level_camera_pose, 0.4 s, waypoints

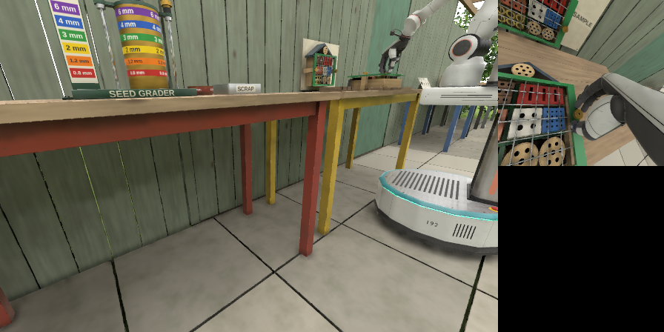R 950 -115 1564, -1 100 1, -5 -1 100, 33, tips 21 39 177, 34 94 179, 9 94 178, -14 57 94, -30 55 85. Base. Camera 807, -1 33 94, 100 2 0
R738471641499600501495499600033t500500500i500500500m500500500r500500500l500500500 B500500500

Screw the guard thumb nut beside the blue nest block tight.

R738471641498600502453498588033
